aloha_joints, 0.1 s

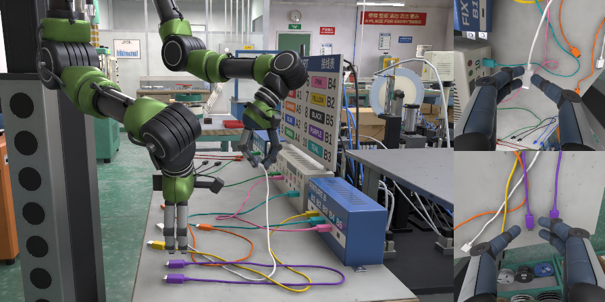R joints 34 -11 90 30 -106 50, 317 -318 56, 0 0 -100, 13 -99 0, 28, tips 0 -23 145, 12 22 146, -12 22 147. L joints -29 19 70 35 -112 61, 452 -51 149, -1 -1 -100, -90 -43 2, 10, tips 0 11 144, 12 -16 147, -12 -18 145. Torso joints 816. Base. Camera 497 -982 383, -13 97 -22, 99 13 0
[-0.501, 0.327, 1.228, 0.608, -1.949, 1.058, 0.08, 0.000, 0.011, 0.144, 0.012, -0.016, 0.147, -0.012, -0.018, 0.145, 0.597, -0.186, 1.564, 0.523, -1.846, 0.872, 0.22, 0.000, -0.023, 0.145, 0.012, 0.022, 0.146, -0.012, 0.022, 0.147, 0.816, 0.000, 0.000, 0.000]

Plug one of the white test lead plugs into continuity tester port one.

[-0.430, 0.422, 1.096, 0.571, -1.947, 0.977, 0.00, 0.000, -0.016, 0.128, 0.012, 0.009, 0.135, -0.012, 0.002, 0.137, 0.597, -0.187, 1.565, 0.523, -1.846, 0.871, 0.22, 0.000, -0.023, 0.145, 0.012, 0.022, 0.146, -0.012, 0.022, 0.146, 0.816, 0.000, 0.000, 0.000]
